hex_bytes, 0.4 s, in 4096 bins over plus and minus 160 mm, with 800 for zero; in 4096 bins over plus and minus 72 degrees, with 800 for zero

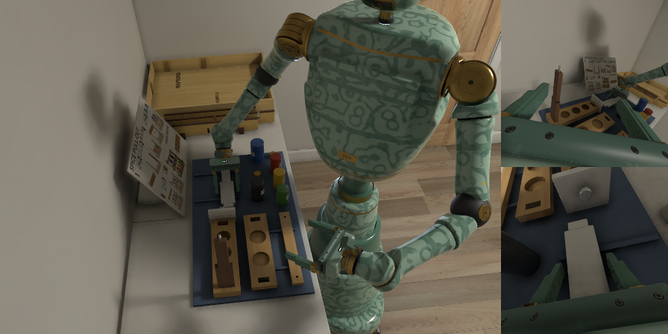R -130 1216 1127, 7 70 -71, -99 0 -10, 68. L 100 920 673, -83 11 54, 55 1 84, 110. Base. Camera 1250, -2 70 72, 100 3 0

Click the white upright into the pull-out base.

7DD80582A800800800BDD800800800800800800000800800800
